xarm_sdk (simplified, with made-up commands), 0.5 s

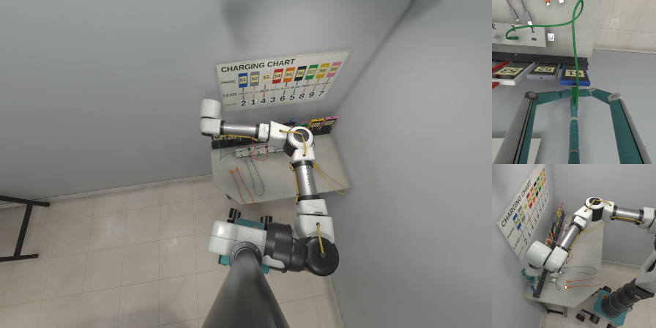R 545 284 191, 27 14 -95, 8 98 17, 7, tips 0 -10 199, 9 8 199, -6 4 197. Base. Camera 39 10 1078, 35 7 -93, 20 -98 0
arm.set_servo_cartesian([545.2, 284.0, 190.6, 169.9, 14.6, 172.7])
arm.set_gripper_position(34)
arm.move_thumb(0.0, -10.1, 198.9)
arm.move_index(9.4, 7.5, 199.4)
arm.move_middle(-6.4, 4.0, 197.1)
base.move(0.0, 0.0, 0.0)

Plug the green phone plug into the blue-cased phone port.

arm.set_servo_cartesian([545.3, 283.5, 190.7, 169.1, 13.7, 172.0])
arm.set_gripper_position(2)
arm.move_thumb(0.0, -3.1, 196.9)
arm.move_index(1.4, -2.4, 195.4)
arm.move_middle(-6.4, 3.0, 197.1)
base.move(0.0, 0.1, 0.0)
